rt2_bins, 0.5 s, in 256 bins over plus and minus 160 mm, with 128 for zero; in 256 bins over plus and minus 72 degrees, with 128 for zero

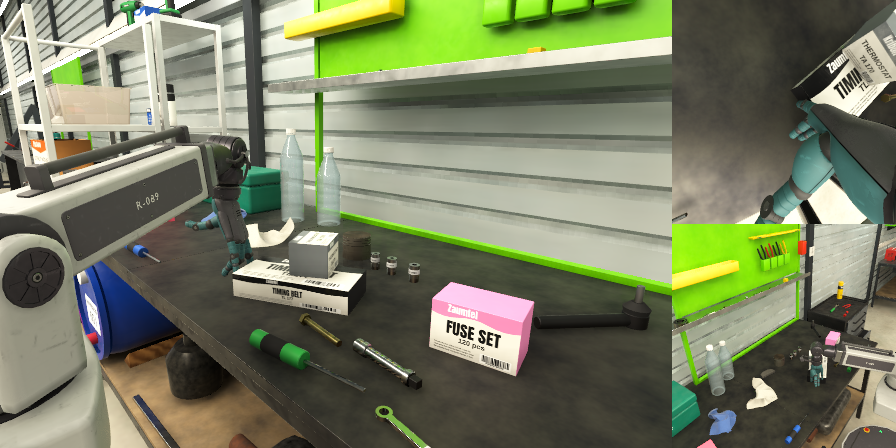R 447 288 63, -41 51 -75, 42 -63 -65, 93, tips 15 -37 105, 27 140 92, 4 96 123, -12 100 119, -39 120 81. Camera 57 -511 344, 67 70 -24, 72 -69 0

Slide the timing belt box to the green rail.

0 142 91 129 128 128 132 0 128 128 128 128 129 127 128 128 128 128 128 128 130 130 126
